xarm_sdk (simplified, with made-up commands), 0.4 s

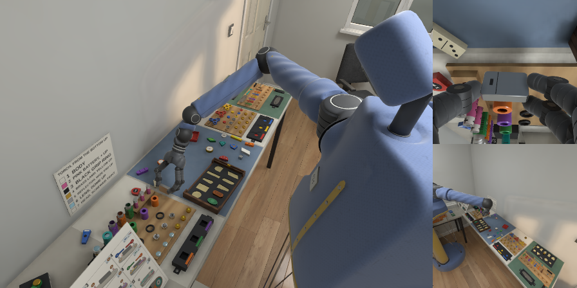R 671 -371 882, 22 52 -82, -92 38 0, 51, tips 0 -39 177, 15 36 178, -15 34 178. Base. Camera 383 504 1901, 6 -77 -63, -99 -14 7
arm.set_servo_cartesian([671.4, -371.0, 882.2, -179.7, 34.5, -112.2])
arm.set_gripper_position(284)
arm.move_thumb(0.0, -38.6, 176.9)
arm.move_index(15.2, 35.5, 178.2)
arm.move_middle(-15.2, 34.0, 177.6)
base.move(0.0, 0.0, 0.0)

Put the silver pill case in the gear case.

arm.set_servo_cartesian([665.4, -392.8, 880.6, -179.6, 18.4, -112.2])
arm.set_gripper_position(201)
arm.move_thumb(0.0, -33.3, 176.1)
arm.move_index(15.2, 31.2, 177.5)
arm.move_middle(-15.2, 31.8, 177.2)
